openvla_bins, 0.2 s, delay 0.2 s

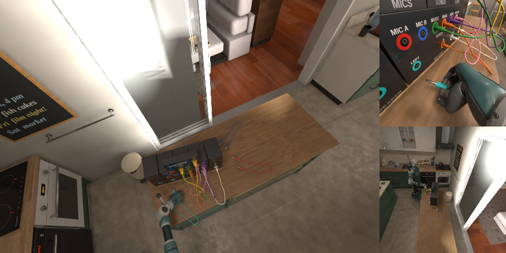R -107 495 1289, -12 8 99, 88 -45 14, 2, tips 17 34 106, 18 57 108, 7 45 62, -11 43 56, -22 42 50. Base. Camera 2213, -14 -52 -84

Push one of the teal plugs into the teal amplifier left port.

129 124 131 125 140 142 0 128 127 128 128 129 128 128 128 128 128 128 128 128 128 128 128 128 128
